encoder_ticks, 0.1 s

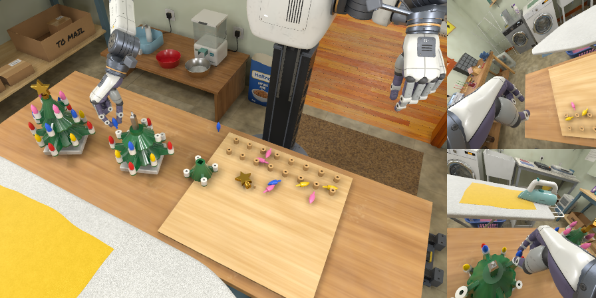R joints 96 60 -111 99 53 -49 94, 640 -319 167, 17 30 -94, 86 -50 -1, 2, tips 16 35 124, 16 59 125, 7 45 63, -10 43 56, -22 42 51. L joints 92 78 -60 123 73 -100 60, 460 380 383, 0 0 -100, -92 -39 0, 11, tips 15 -29 124, 15 -66 125, 6 -44 74, -10 -40 66, -21 -39 60. Torso joints 721. Base. Camera 1127 301 843, -59 -31 -74, -46 89 0
3139,2733,788,3172,2654,1495,3115,2,16,35,124,16,59,125,7,45,63,-10,43,56,-22,42,51,3093,2941,1360,3446,2878,909,2734,11,15,-29,124,15,-66,125,6,-44,74,-10,-40,66,-21,-39,60,721,0,0,2048

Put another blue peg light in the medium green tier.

3145,2728,766,3171,2643,1506,3136,0,17,45,121,18,49,122,7,45,63,-11,43,56,-22,42,51,3094,2940,1361,3444,2880,907,2733,11,15,-28,124,14,-66,126,6,-44,74,-10,-40,65,-21,-39,59,719,0,0,2048
